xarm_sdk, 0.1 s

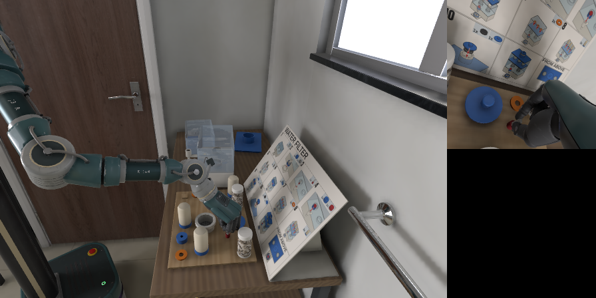R 482 -613 46, 0 0 -100, 58 -82 0, 0, tips 15 38 124, 16 56 125, 6 43 72, -10 40 63, -21 39 57. Base. Camera 138 -1043 628, 53 70 -49, 80 -60 0
arm.set_servo_cartesian([482.4, -613.3, 46.1, -179.9, 0.1, 35.1])
arm.set_gripper_position(0)
arm.move_thumb(15.0, 38.2, 124.1)
arm.move_index(16.3, 56.0, 125.3)
arm.move_middle(6.5, 43.5, 71.5)
arm.move_ring(-9.8, 40.1, 63.1)
arm.move_little(-20.9, 39.3, 56.8)
base.move(0.0, 0.0, 0.0)

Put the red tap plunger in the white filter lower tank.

arm.set_servo_cartesian([482.4, -613.3, 46.2, -179.9, 0.1, 35.1])
arm.move_thumb(16.1, 49.1, 120.5)
arm.move_index(18.0, 45.8, 121.5)
arm.move_middle(6.5, 43.5, 69.1)
arm.move_ring(-9.8, 40.1, 60.7)
arm.move_little(-20.0, 39.1, 54.4)
base.move(0.1, 0.0, 0.0)
